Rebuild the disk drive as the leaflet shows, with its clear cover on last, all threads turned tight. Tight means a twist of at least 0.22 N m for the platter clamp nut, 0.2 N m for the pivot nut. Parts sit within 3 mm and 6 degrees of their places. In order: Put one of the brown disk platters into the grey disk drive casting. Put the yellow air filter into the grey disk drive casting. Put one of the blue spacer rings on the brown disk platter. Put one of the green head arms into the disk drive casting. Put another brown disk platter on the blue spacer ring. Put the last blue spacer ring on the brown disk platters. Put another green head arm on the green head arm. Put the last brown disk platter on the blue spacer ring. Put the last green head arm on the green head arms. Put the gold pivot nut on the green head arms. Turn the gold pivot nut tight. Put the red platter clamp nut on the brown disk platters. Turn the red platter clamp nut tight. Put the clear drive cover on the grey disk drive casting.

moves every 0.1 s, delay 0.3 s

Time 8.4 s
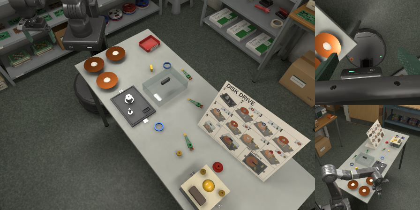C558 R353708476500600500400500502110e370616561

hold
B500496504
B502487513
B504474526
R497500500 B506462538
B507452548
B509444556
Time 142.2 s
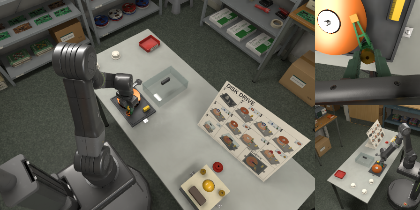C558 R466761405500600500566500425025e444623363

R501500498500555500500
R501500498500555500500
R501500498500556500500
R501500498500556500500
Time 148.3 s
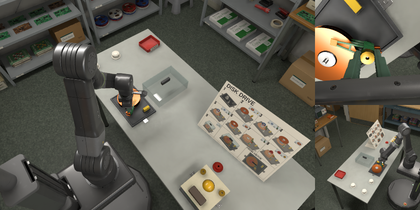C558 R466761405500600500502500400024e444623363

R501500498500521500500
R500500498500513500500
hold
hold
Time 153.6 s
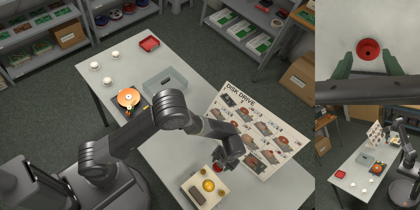C558 R580771331499600500574500433054e514647336

R499501500
hold
R499499500500500500464
hold
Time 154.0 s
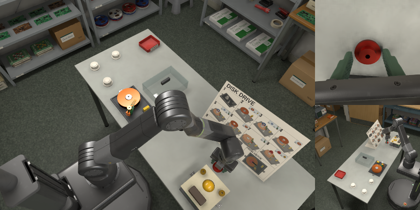C558 R579774331500600500574500433054e515648337

hold
hold
hold
hold
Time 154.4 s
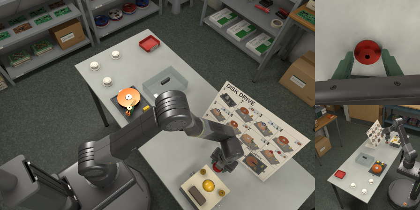C558 R579774331500600500574500433031e515648336

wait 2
R499485502
R497471506500498500500
R490462521500492500500
R483461537500484500500
R476466548500472500500
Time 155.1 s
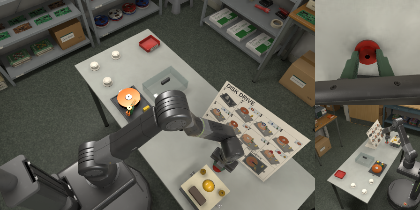C558 R580769331500600500575500434031e512645337

R471474552500462500500
R467480553500456500500
R463483552501453500500
R460486551501452501500
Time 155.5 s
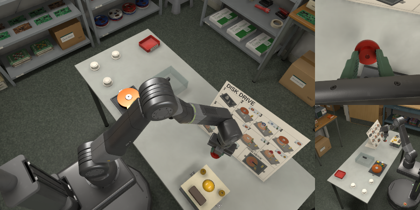C558 R571755348500600500592500461031e498636344

R457488549500452501500
R455489547500452500500
R453490544501452500500
R450492541501452500500
